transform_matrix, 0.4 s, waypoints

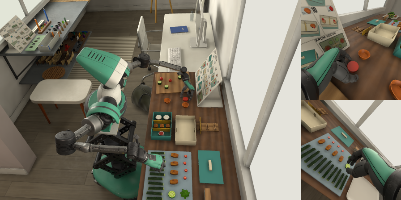R 371 -457 1056, 0 0 -100, 98 17 -1, 13, tips 15 33 125, 24 61 125, 6 61 125, -10 40 66, -21 39 59. L 541 281 874, -32 -53 -79, -86 51 0, 40, tips 15 -8 124, 15 -82 126, 6 -44 74, -10 -40 64, -22 -40 59. Base. Camera 486 -1142 2214, -12 72 -69, 99 9 -7
right matrix: -0.175 0.985 -0.004 0.371 0.985 0.175 -0.004 -0.457 -0.003 -0.005 -1.000 1.056; gripper: 0.013; thumb: 0.015 0.033 0.125; index: 0.024 0.061 0.125; middle: 0.006 0.061 0.125; ring: -0.010 0.040 0.066; little: -0.021 0.039 0.059
left matrix: -0.407 -0.857 -0.315 0.541 -0.672 0.515 -0.532 0.281 0.619 -0.005 -0.786 0.874; gripper: 0.040; thumb: 0.015 -0.008 0.124; index: 0.015 -0.082 0.126; middle: 0.006 -0.044 0.074; ring: -0.010 -0.040 0.064; little: -0.022 -0.040 0.059
base: 0.000 0.000 0.000

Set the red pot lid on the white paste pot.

right ring: -0.010 0.040 0.065
left matrix: -0.419 -0.857 -0.300 0.541 -0.691 0.515 -0.507 0.281 0.589 -0.005 -0.808 0.876; gripper: 0.038; thumb: 0.014 -0.010 0.124; middle: 0.006 -0.044 0.073; ring: -0.010 -0.040 0.066; little: -0.021 -0.039 0.060
